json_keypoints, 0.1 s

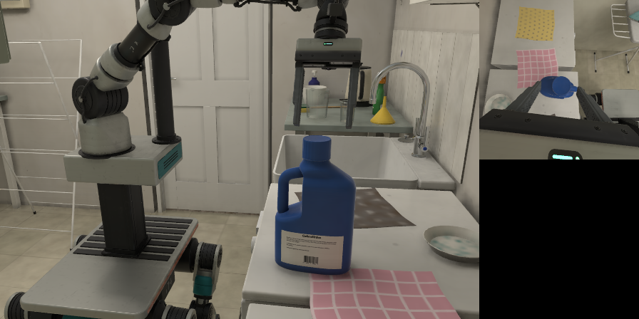R 241 596 320, 42 -5 -90, -12 -99 0, 92. Camera 1060 571 504, -94 -17 -31, -17 99 -2
{"arm": {"points": [190.0, 602.6, 428.7, 247.5, 651.7, 319.9, 234.0, 540.5, 320.3]}}

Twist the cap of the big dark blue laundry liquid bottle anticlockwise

{"arm": {"points": [201.4, 594.1, 397.7, 259.1, 642.8, 288.9, 244.9, 531.7, 289.3]}}
